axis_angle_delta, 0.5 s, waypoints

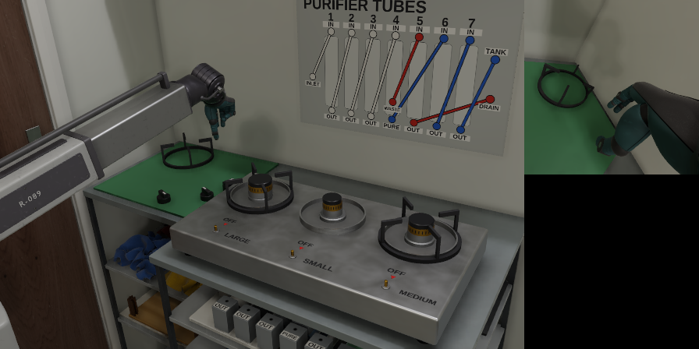R 886 13 157, 12 6 -99, 87 48 13, 56, tips 15 12 122, 24 83 123, 6 83 123, -9 32 79, -18 32 70. Base. Camera -216 -939 706, 73 53 -44, 56 -82 -7

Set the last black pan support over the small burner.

position: 0.7 12.9 -4.1; rotation: 0.08 -0.09 0.99 19.2; gripper: 5.7; index: 0.0 0.0 0.0; middle: 0.0 0.0 0.0; ring: 0.0 0.0 0.0; little: 0.1 0.0 0.0
base: 0.0 0.0 0.0
